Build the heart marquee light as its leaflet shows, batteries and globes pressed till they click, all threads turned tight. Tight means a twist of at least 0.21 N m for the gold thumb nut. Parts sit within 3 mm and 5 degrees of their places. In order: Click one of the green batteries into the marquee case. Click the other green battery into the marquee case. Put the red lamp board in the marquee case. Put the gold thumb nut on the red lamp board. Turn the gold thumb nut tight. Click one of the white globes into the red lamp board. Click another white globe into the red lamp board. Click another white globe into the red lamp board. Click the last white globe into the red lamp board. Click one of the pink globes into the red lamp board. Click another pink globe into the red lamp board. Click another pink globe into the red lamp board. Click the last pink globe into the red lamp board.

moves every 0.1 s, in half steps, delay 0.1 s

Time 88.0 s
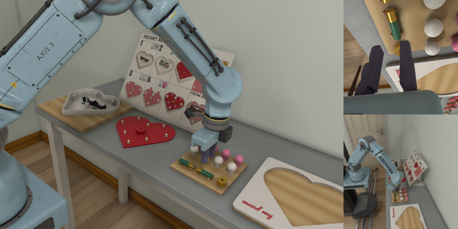C528 R532608398500600500561500579025e473505380

R498528499
R496542499
R494550500
R494544498
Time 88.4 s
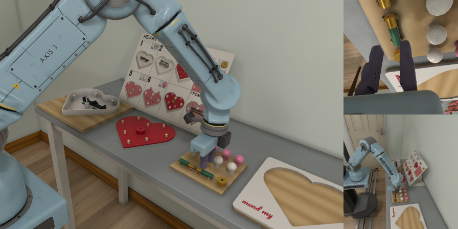C528 R532613398500600500561500579025e475508380

R496534499
R499522497
hold
hold
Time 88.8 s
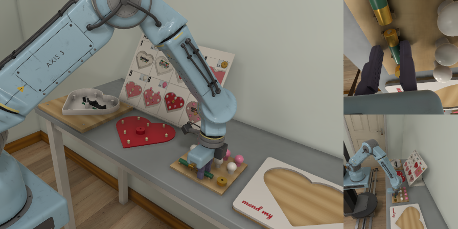C528 R531621398500600500561500579025e478511381

R498500499500500500475
hold
R500500500
hold
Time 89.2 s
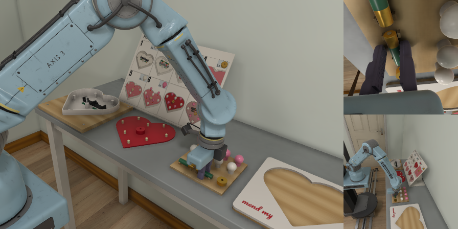C528 R531621398500600500561500579015e478511381

hold
hold
hold
hold
R500476500
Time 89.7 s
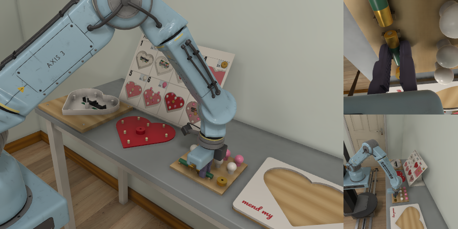C528 R531621398500600500561500579013e478511381

R499448504500498500500
R482430519500486500500
R462428537500468500500
R441446556500450500500
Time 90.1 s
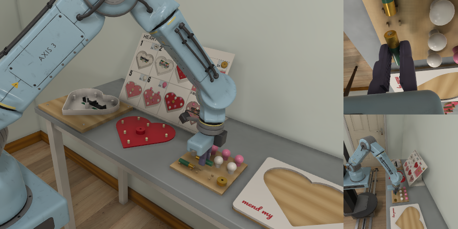C528 R528610400500600500555500584013e473506381

R427474570500440500500
R422492577499434502500
R422498577499432502500e475486514
R422500577502432501500
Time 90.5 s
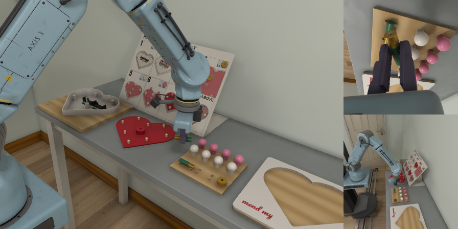C528 R512604415500600500511500599013e463499383

R421500576502434501500
R421500576500434500500
R420500578500432500500
R421500576500434500500
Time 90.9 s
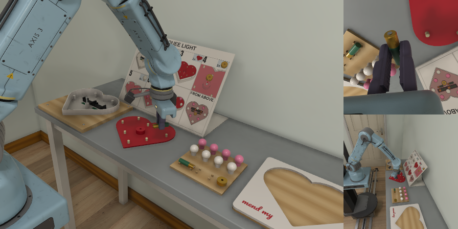C528 R495605432500600500460500592013e458497388

R420500578500434500500
R420500578501432503500
R421500576501432503500
R421500576500434500500
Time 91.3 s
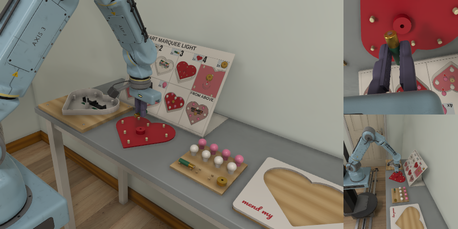C528 R475605451499600500416500555013e453497396

R420500578500432500500e493514540
R420500578500432500500e497518540
R421500576502434501500
R418500577502432501500
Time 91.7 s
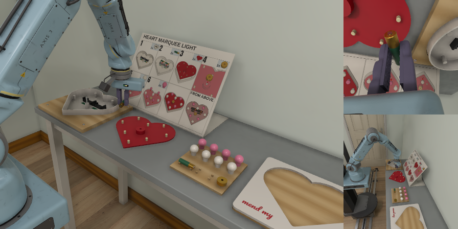C528 R459604465500600500401500512013e452500403

R421500576500434500500
R420500578500434500500
R420502578500432500500
R424504573500434500500
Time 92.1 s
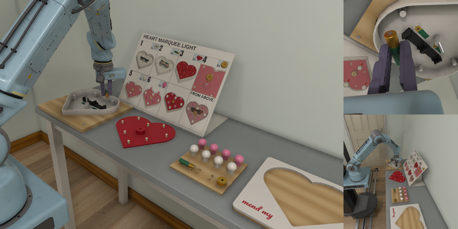C528 R441604482500600500408500462013e449506415

R425506571502438501500
R435514560502446501500
R451522547500458500500
R471530529500474500500
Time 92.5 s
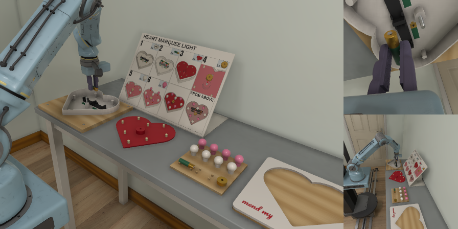C528 R425607497500600500436500423013e444516430

R486532514
R497520503502498501500
hold
hold
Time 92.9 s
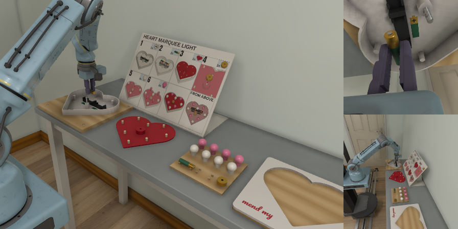C528 R423612499500600500440500420013e443519432

hold
R495512496
R490526492e503512508
R491532494e505516510
R497532497e504516512
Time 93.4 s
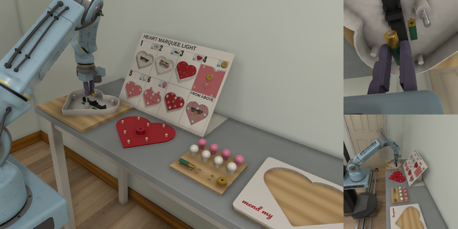C528 R422614498500600500440500420013e444520433

R500526500e503514510
R500524500
R500520500
R500522500
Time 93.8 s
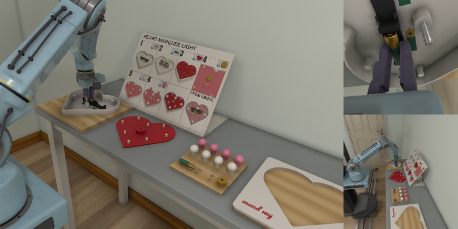C528 R422620498500600500439500420013e444523435

R500518500
R500514500
R500504500
R500494500
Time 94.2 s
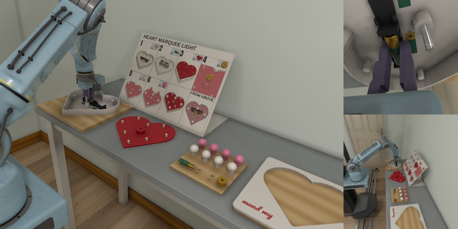C528 R422621498500600501439501421013e444523436

R500492500
hold
hold
hold
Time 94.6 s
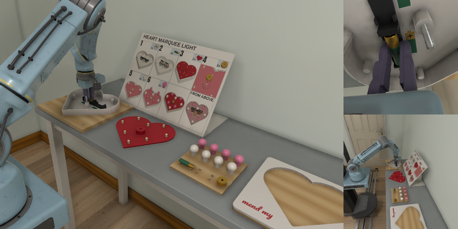C528 R422620498500600500439500420013e444523435

hold
R500502500
R500506500498500499511
hold
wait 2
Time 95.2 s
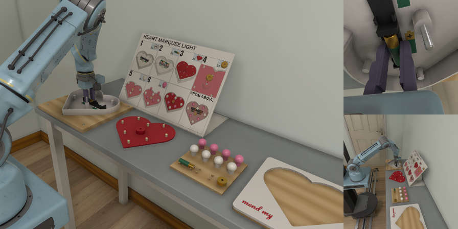C528 R422621498500600499439499420022e444524436

hold
hold
R499480497
R500456494
R513434484
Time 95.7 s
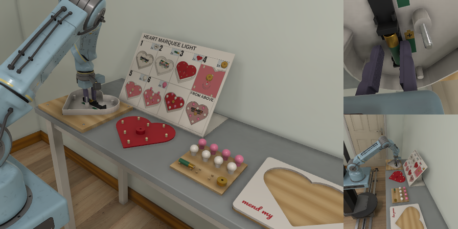C528 R422620498500600499439499420024e444522435

R529428471
R550448451
R567472434
R577492425e544468431
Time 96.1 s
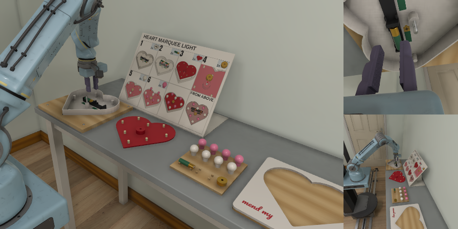C528 R430606490500600500440500420024e448510421

R578498423
R575500424500500500500
R574500426
R574500426
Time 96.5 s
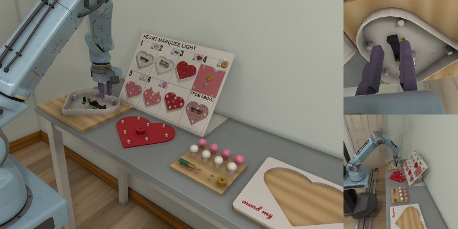C528 R445605475500600500439500420024e454506410

R575500424
R575498424
R574500426e529490436
R578500423
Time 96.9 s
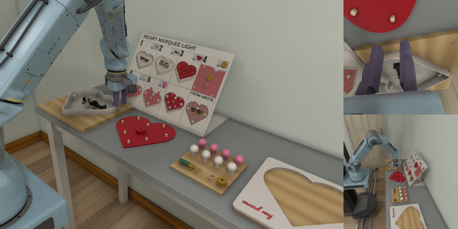C528 R463605457500600500439500420024e462501393

R578500423
R574500426500502500500
R574500426
R575500424
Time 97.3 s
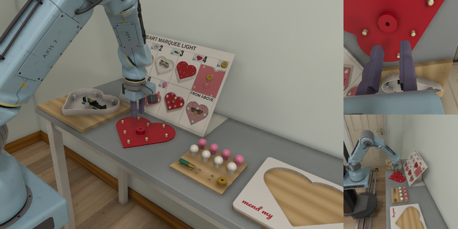C528 R480605440500600500439500421024e466500379

R575500424
R575500424
R574502426
R574502426e522514444
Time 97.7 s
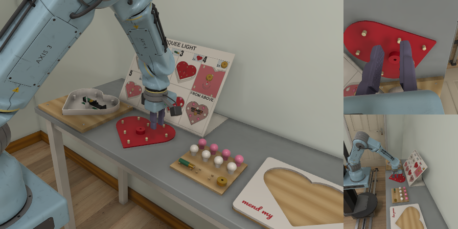C528 R495605425500600500439500421024e469500370

R572502425
R568506430
R560514440
R541522462
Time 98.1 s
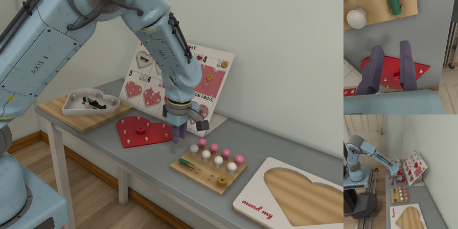C528 R511606409500600500439500421024e473503359

R521524480
R507516494
hold
hold
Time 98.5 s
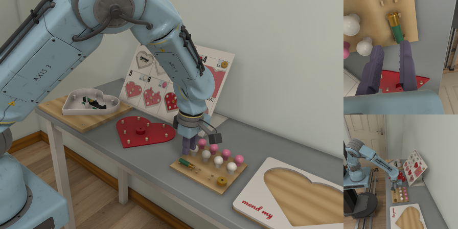C528 R517610404500600500439500421024e477507356

hold
hold
R500516500
R500532500500502500500
R500540500
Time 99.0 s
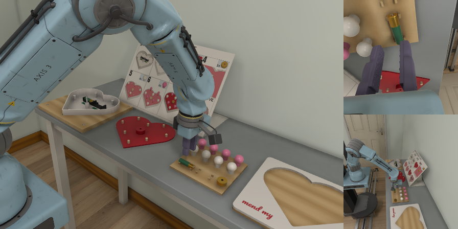C528 R517611404501600500439500421024e478507356

R500540500
R500534500
R501524503
R499512502
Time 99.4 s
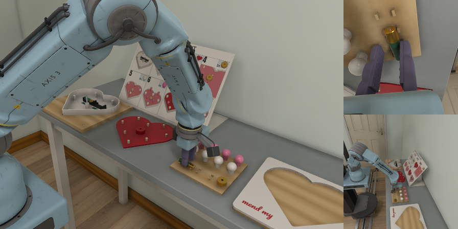C528 R517620404500600500438500421024e482512359

hold
hold
R500500500500500500476
hold
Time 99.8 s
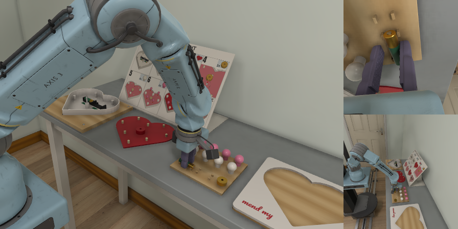C528 R517621404500600500438500422024e482512359

hold
hold
hold
hold
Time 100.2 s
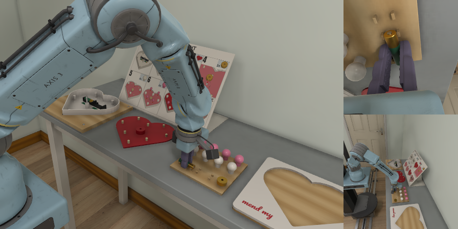C528 R517621404500600500438500421013e482512359

hold
hold
R502476501
R499452502
R485432516
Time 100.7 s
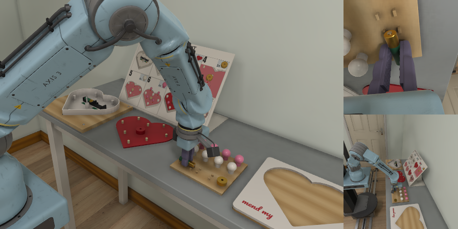C528 R517618404500600500438500421013e482512358

R469426535
R448446555e464466520
R432472570
R428490575
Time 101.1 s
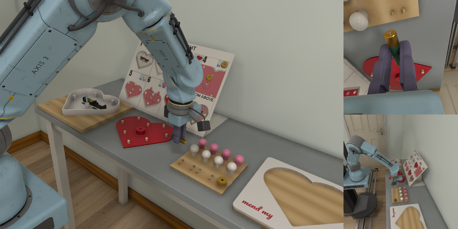C528 R508605413501600500438500421013e473503360

R426496578
R427500577
R427500577
R426500578
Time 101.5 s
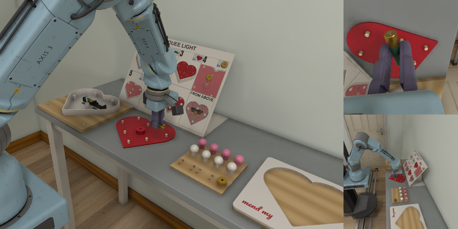C528 R492604430500600500438500421013e469500372

R429500577500498500500
R427500577
R425500576e487508555
R428500575
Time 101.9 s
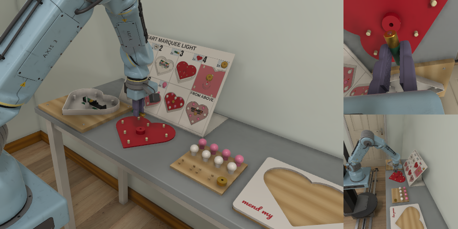C528 R476604447501600500439500421013e465500385

R427500577
R426500578
R429500577
R427500577
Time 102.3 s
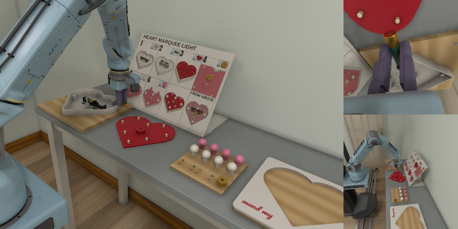C528 R459604463500600500439500421013e461503398

R427500577502498501500
R428502575
R430508574
R436520565500500500500e479536565
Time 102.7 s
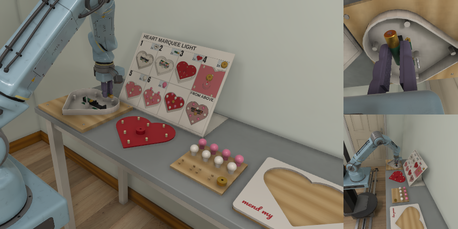C528 R441605482500600500439500420013e453508416

R449532553
R470538533
R489534513
R497520501
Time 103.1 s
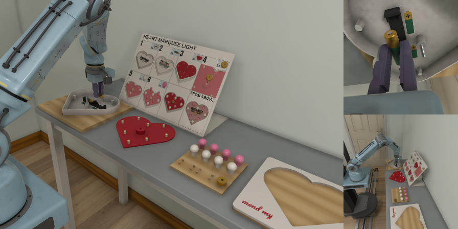C528 R434612490500600500440500420013e450514424

hold
hold
hold
R501512498
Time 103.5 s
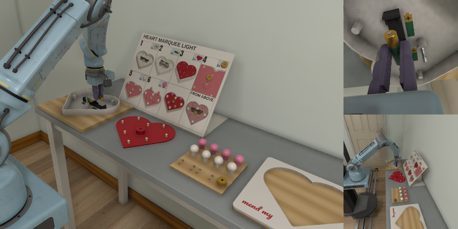C528 R434613490500600500439500420013e451516425

R500526500
R500528500
R500524500
R500520500
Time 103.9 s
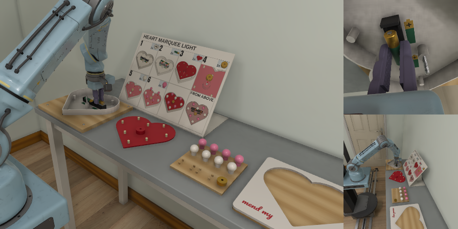C528 R434618489500600500439500420013e451518427

R500520500
R500518500
R500520500
R500516500
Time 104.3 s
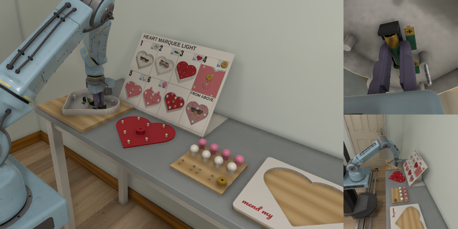C528 R434621489500600500439500420013e451519428

R500512500
R500504500
R500494500
R500492500
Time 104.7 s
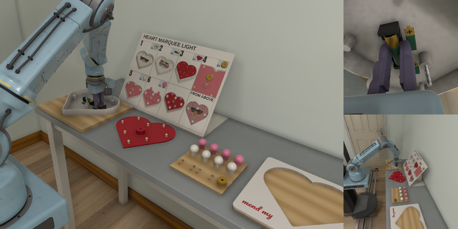C528 R434621489500600500440500420013e451519428

hold
hold
hold
R500502500
R500506500500500500511
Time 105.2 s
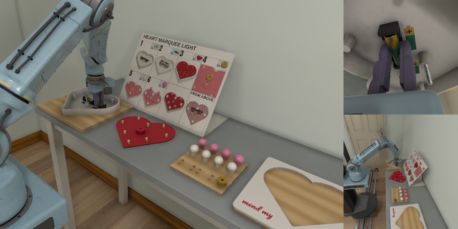C528 R434621489500600500439500420013e451519428

hold
hold
hold
hold
